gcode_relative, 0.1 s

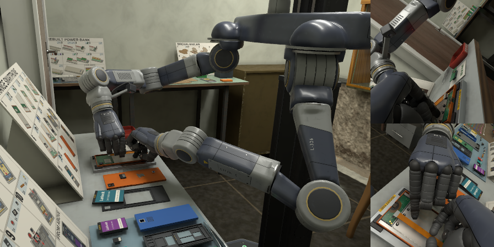R 482 -69 16, -13 -7 -99, -9 99 -6, 0, tips 18 37 107, 19 54 108, 6 44 68, -10 41 60, -22 40 54. L 439 -45 22, 41 -48 -77, -14 80 -58, 0, tips 21 -44 80, 17 -50 125, 6 -44 75, -10 -40 66, -22 -39 60. Base. Camera 611 757 380, -36 -88 -30, -93 36 3

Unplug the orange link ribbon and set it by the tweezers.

T1 G91 G1 X0.0 Y0.2 Z1.6
T2 M100 (index) 0.3 1.6 0.0
